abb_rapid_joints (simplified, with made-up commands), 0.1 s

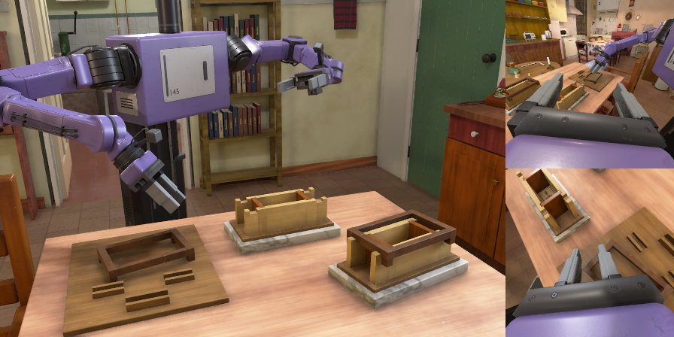R joints 104 105 57 131 69 41 -19, 441 -319 921, 56 38 -73, 57 -82 0, 33. L joints 141 90 29 126 10 -54 88, 407 157 1112, 12 -99 -7, -98 -11 -17, 94. Torso joints 766. Base. Camera 1216 -881 1311, -65 69 -32, 73 68 -3
T_ROB_R: MoveAbsJ [104.1,104.5,56.7,131.1,69.4,41.0,-19.2], v10, fine, tool0;
T_ROB_R: g_MoveTo 32.9;
T_ROB_L: MoveAbsJ [141.5,90.2,28.8,126.2,10.3,-54.2,87.9], v10, fine, tool0;
T_ROB_L: g_MoveTo 94.0;
Set_torso [765.7];
Set_base [0.0,0.0,0.0];

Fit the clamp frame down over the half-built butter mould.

T_ROB_R: MoveAbsJ [104.3,108.7,58.4,124.4,91.4,49.4,-56.6], v300, fine, tool0;
T_ROB_L: MoveAbsJ [141.5,90.2,28.8,126.2,10.3,-54.1,87.9], v10, fine, tool0;
